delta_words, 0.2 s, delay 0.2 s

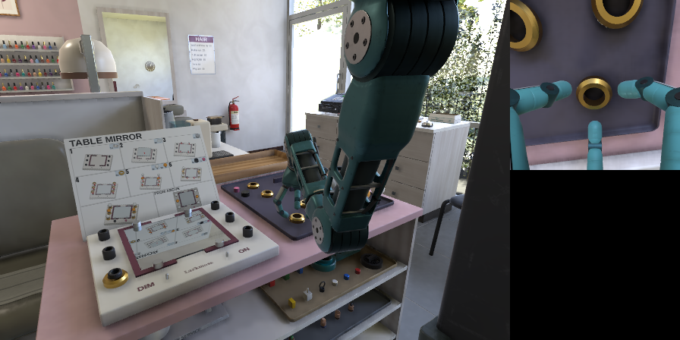R 121 397 806, 1 100 -1, -14 -1 -99, 60, tips 0 -39 145, 33 19 145, -34 19 146. Base. Camera 427, -1 30 95, 100 2 0

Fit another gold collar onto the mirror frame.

R down 25 tipaway 0 close 12t500504494i493496492m507497491 B500500500
